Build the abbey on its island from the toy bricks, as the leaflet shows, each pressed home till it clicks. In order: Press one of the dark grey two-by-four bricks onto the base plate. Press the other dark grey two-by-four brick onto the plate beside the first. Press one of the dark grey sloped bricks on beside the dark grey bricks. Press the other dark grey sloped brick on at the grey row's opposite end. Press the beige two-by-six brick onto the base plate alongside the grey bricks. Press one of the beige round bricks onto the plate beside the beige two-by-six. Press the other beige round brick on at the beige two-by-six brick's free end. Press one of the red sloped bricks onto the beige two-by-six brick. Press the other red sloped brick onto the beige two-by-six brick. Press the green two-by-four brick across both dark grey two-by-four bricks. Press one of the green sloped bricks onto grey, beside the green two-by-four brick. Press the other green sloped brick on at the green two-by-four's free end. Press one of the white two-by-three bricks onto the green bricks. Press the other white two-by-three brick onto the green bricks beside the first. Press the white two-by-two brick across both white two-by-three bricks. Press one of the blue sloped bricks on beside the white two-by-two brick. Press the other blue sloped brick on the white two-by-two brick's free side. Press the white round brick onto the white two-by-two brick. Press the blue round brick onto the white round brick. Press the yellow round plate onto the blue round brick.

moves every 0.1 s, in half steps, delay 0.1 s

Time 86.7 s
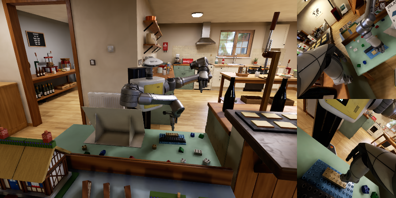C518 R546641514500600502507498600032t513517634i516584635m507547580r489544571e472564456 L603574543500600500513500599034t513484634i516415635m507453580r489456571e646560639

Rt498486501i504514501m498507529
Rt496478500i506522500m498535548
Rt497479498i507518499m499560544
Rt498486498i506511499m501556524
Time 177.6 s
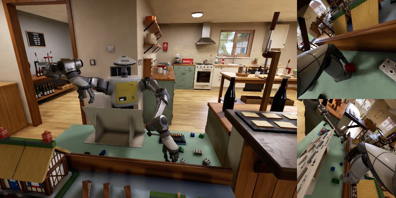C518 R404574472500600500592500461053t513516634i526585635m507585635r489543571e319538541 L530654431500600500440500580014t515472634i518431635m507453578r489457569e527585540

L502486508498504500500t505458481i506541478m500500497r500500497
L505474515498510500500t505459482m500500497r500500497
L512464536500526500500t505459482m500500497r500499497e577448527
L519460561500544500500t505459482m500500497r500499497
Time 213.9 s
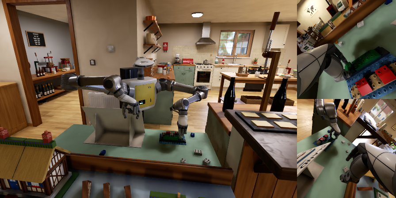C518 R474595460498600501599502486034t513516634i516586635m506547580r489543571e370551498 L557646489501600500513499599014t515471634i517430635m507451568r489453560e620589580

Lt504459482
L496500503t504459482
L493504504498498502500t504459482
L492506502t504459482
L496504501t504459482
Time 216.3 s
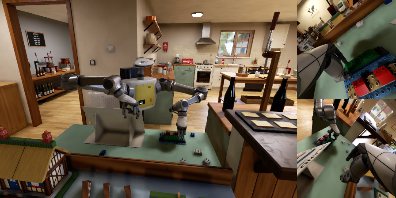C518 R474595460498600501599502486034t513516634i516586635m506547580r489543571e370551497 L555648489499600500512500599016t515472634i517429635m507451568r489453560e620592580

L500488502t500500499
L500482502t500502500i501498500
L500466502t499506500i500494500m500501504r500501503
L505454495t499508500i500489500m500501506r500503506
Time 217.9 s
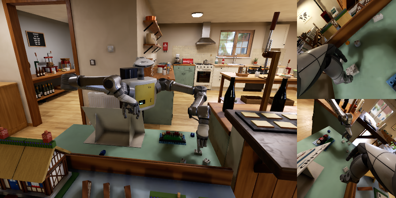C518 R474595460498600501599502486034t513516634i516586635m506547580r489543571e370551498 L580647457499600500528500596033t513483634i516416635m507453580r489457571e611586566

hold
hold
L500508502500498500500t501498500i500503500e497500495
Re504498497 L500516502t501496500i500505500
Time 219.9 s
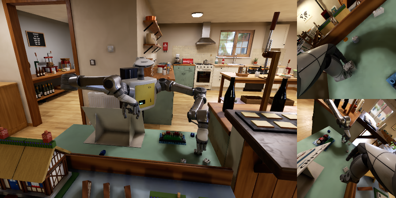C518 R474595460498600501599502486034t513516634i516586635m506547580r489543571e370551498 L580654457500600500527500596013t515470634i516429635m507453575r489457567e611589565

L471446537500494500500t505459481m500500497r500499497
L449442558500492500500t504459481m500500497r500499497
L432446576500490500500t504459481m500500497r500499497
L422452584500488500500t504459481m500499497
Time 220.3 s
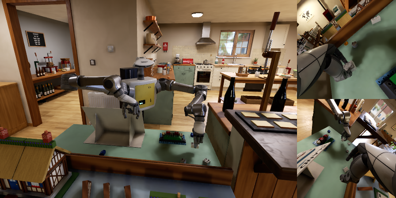C518 R474595460498600501599502486034t513516634i516586635m506547580r489543571e370551498 L574644464500600500523500597013t515470634i516429635m507453571r489455563e614584570

L418460589502486502500t504459481r500499499
L422474584502488502500t504459481r500498499e511488514
L432488576502492502500t504459481
L447510558502496502500t504459481
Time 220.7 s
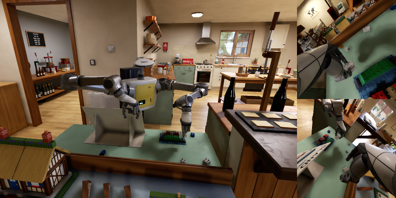C518 R474595460498600501599502486034t513516634i516586635m506547580r489543571e370551498 L558635481500600499513501599013t515470634i516429635m507452568r489454561e618581576

L465530538502498500500t504459481
L482532520t504459481
L493524508t504459481
L499512504t504459481
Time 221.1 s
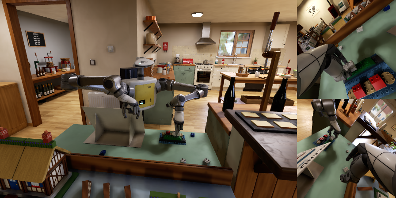C518 R474595460498600501599502486034t513516634i516586635m506547580r489543571e370551497 L550639490501600500511500599013t515470634i516429635m507452568r489453560e618585576

Lt504459481
Lt504459481
Lt503459481
Lt503459481
L503502504500500502500t503459481
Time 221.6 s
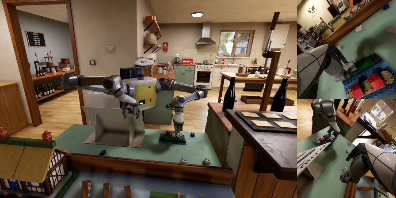C518 R474595460498600501599502486034t513516634i516586635m506547580r489543571e370551497 L550641490500600500511500599013t515470634i516429635m507452568r489453560e618586576

L505506503500502502500t503459481
L503508504t503459481
L503506504t503459481
L502502500t503459481
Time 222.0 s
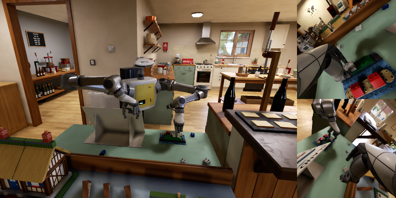C518 R474595460498600501599502486034t513516634i516586635m506547580r489543571e370551497 L550643490500600500512500599013t515470634i516429635m507452568r489453560e619587577

Lt503459481i508543477
L503500504t503459481
L504500507t503459481
L500500508t503460481
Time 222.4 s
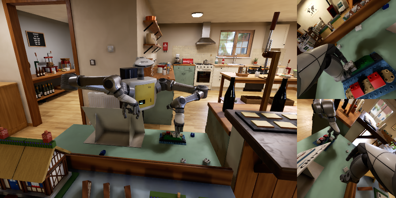C518 R474595460498600501599502486034t513516634i516586635m506547580r489543571e370551497 L551643490500600500512500599013t515469634i517429635m507452568r489453560e619587577

L493500508t503460482
L492500502t503460482
L495500497t503460482
L501500496t503460481
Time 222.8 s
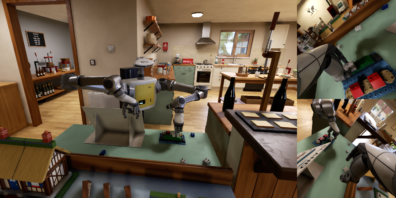C518 R474595460498600501599502486034t513516634i516586635m506547580r489543571e370551497 L550643491500600500512500599013t515469634i517429635m507452568r489453560e619588577

L505502497t502460481
L506508501t502460481
L503516505t502460482
L503522505t502460482
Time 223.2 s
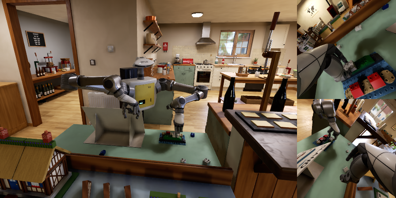C518 R474595460498600501599502486034t513516634i516586635m506547580r489543571e370551497 L550643490500600500512500599013t515469633i517429635m507452568r489453560e618588577

L503526504t502461482
L503524504t502461482
L503522504t505459481i507543479
Lt505459481
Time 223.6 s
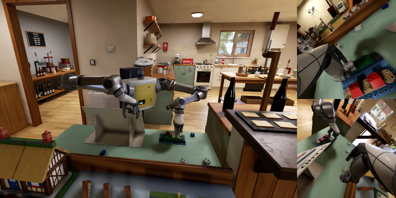C518 R474595461498600501599502486034t513516634i516586635m506547580r489543571e370551497 L550644490500600499512501599013t515469633i517428635m507452568r489453560e618589577

Lt505459481i507543479
R502496500i500499500 L503520504t503468488i505534487
R502486500498504498500t500501500i500498500 L503512504t501489497i501512497
R502470500497510496500t500508499i501491499m500500499r500500499 L503504504t500501500i500499500
R507446494497520496500t500501500i500499500m500500501r500500501 L503498504
R517428484500530498500i500502500r500500501 L503494504
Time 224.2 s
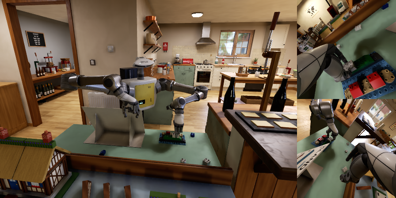C518 R474593460500600500599500483031t513517634i516583635m506547580r489543571e370551498 L550644490500600500513500599015t515470633i517427635m507452568r489453560e618589577

R538426459500546500500m500500501 L503488504t500500499i501500500
R560436434500560500500 L501482504t499502500i500498500
R575466417498570500500 L500470502t499508500i500493500m500501503r500502503e500472498
R577498410498578500500e597442447 L506456507t498511501i499488500m500501507r500503507
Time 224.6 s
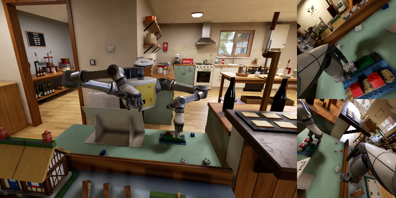C518 R481579451500600500588500453032t513517634i516585635m506547580r489543572e377544493 L550642490500600500512500599017t515472633i517425635m507452568r489453560e619587577

R569542420498584500500e600462449 L522442528t498511500m500502508r500503507
R556576435496586501500e600482449 L540438553t499506500i499495500m500501508r500502507
R540596457496586501500e596486449 L556432574m500500505
R525612474496586501500e596496451 L567440588i500501500m500499503r500500503
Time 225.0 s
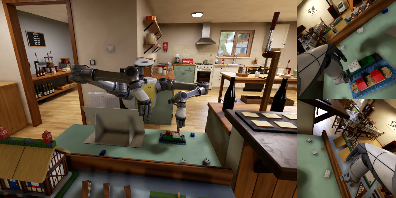C518 R495585433499600501547501412033t513517634i516585635m506547580r489543572e397535482 L555631495500600500512500599034t513483633i516414635m507454577r489456568e622579584

R514622487496584501500e602506452 L573446593
R507628494498584500500e607516453 L575450595m500500501r500500501
R502632498498580500500e609528455 L577454596
R498630500498574500500e606538459 L577456596
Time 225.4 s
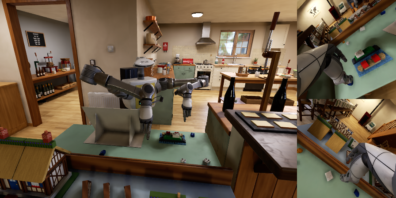C518 R499610429500600501486501401033t513517634i516585635m506547580r489543572e417535472 L570620514500600499512501599034t513484633i516414635m507453580r489457571e629568609

R498622502498562500500e593544466 L575454597
R498608502498550500500 L575454597
R498588502500534500500 L575454597
R498568502500518500500 L575454597502502500500
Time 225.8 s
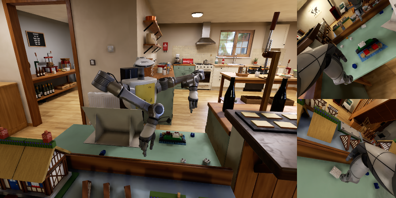C518 R499636429499600500443500418033t513517634i516585635m506547580r489543572e436544465 L586611533500600499512501599034t513484633i516414635m507453580r489457571e627558640

R496546503500508500500 L575454597
R496528501 L575454595
R498514500 L569458588
L562462579
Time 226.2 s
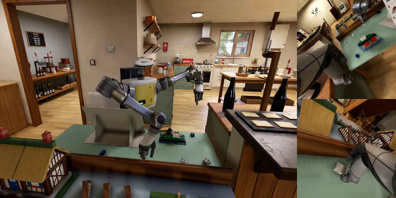C518 R499647429499600500436500423033t513517634i516585635m506547580r489543572e441550462 L602602553500600500513500599034t513484633i516414635m507453580r489457571e616552666

L550470565
L541474551
L528482535
L517488521
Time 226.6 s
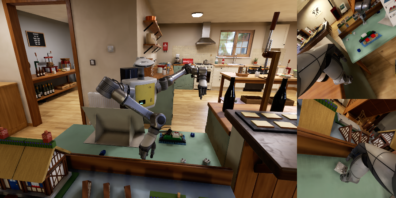C518 R499648429499600500436500423033t513517634i516585635m506547580r489543572e441551462 L614595567500600500513500599034t513484633i516414635m507453580r489457571e607550679

L506494511
L501496504500500500500
hold
hold
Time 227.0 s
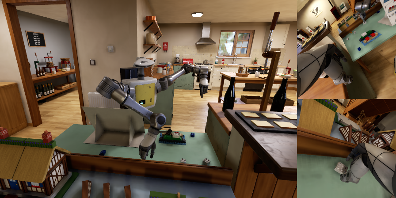C518 R499648429499600500436500423033t513517634i516585635m506547580r489543572e441551462 L616594570499600500513500599034t513484633i516414635m507453580r489457571e606549681

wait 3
R496498501 L496498499
hold
L496498501
R498500500
hold
R496504499t501504500i500497500
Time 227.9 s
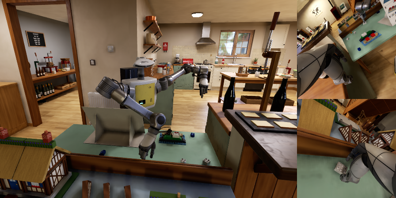C518 R499648429499600500436500423033t513517634i516585635m506547580r489543572e440551462 L616594570499600500513500599034t513484633i516414635m507453580r489457571e606549680

R493512497t501505500i500495500
R493520495500502498500t501505500
R495526497t501503500i500496500e509512496
R496522499t501503500i500496500
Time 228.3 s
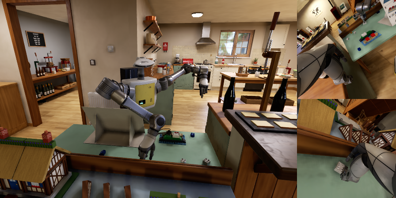C518 R498650429500600500436500423026t514521634i516581635m506547580r489543572e440552461 L616594570499600500513500599034t513484633i516414635m507453580r489457571e606549680

R498514500i500496500
R498508500t501503500i500496500
Rt501503500i500496500
Rt501503500i500496500
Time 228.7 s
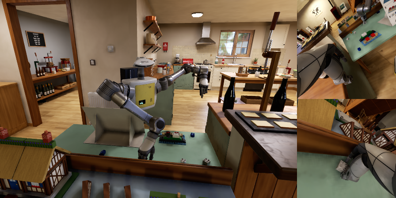C518 R498654428500600500436500423021t514524634i517577635m506547580r489543572e442554461 L616594570499600500513500599034t513484633i516414635m507453580r489457571e606549680

Rt500503500i499496500
Rt500503500i499496500
Rt501503500i500496500
Rt500505499i501493499
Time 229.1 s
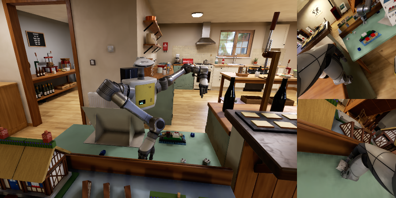C518 R498654428500600500436500423016t515527634i516573635m506547580r489543572e442554461 L616594570499600500513500599034t513484633i516414635m507453580r489457571e606549680

Rt502522494i504477493m500500497r500500497
Rt504537485i506464483
R498492502t505542481i507460479m500500496r500500497
R501480504t505543481i506460479m500500497r500500497
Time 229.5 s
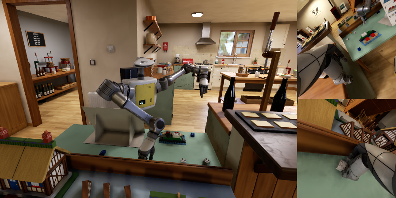C518 R498654428500600500436500423013t515529634i518570635m506547578r489543569e442554461 L616594570499600500513500599034t513484633i516414635m507453580r489457571e606549680

R512466516t505542481m500500497r500500497
R530456535t505542481m500500497r500500497
R553454556t505542481m500500497r500500497
R574464579t505542481m500500497r500501497e574476513
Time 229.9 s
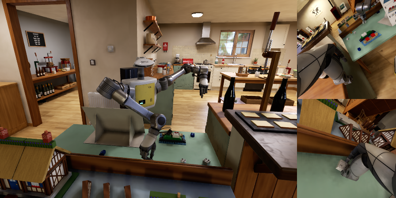C518 R501648432500600500436500423012t515530634i518570635m507547574r489543566e442551462 L616594570499600500513500599034t513484633i516414635m507453580r489457571e606549680

R585470593500498500500t505542481m500500497r500501497e589478516
R582474601500494502500t506542481m500500497e590482520
R573474605500482500500t506542481m500501497r500501498e578482522
R564470611500464500500t506542481
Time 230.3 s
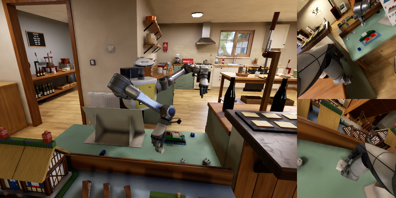C518 R518642450500600499437499422012t515530634i518570635m507547570r489544562e458546465 L616594570499600500513500599034t513484633i516414635m507453580r489457571e606549680

R553464616502452500500t506542481r500501499
R543462620502444500500t506542481m500501499r500502499
R534468615502448500500t506542481
R529482608502458500500t506542481e547482527
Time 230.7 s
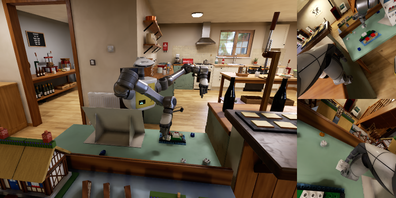C518 R531635474500600499465499406013t515530634i518570635m507548568r489546561e469540470 L616594570499600500513500599034t513484633i516414635m507453580r489457571e606549680

R521504581502472500500t506542481e545494521
R510532547502486500500t506542481
R502542520t506542481
R499536504t506542481
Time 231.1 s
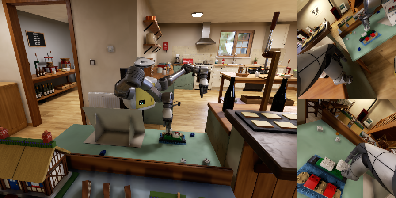C518 R536635491500600499486499401013t515530634i518570635m507549568r489547560e478539474 L616594570499600500513500599034t513484633i516414635m507453580r489457571e606549680

R498520500t506542481
Rt506542481
Rt506542481
R498500500t506542481
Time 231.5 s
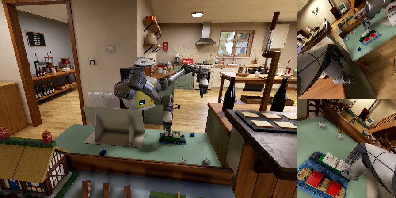C518 R536641492500600500486500401013t515530634i518570635m507549568r489547560e480543473 L616594570499600500513500599034t513484633i516414635m507453580r489457571e606549680

Rt506542481
R500502498500502500500t506542481
R504504497500506500500t506542481
R505506497502506500500t506542481
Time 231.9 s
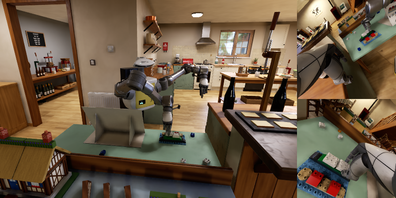C518 R536641492500600500486500401013t515530634i518570635m507549568r489547560e481543473 L616594570499600500513500599034t513484633i516414635m507453580r489457571e606549680

R503506495t507542481
R500504498t507542481
R497502507t507542480i507460480
Rt507542481
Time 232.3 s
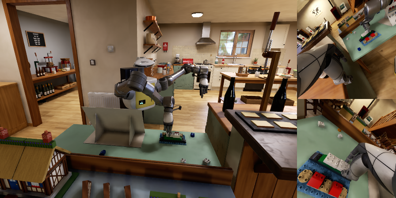C518 R538642491500600501483501401013t515530634i518570635m507549568r489547560e481544473 L616594570499600500513500599034t513484633i516414635m507453580r489457571e606549680

R498502498t506542481
Rt506541481
R498502500t506542481
R497506505t506542481
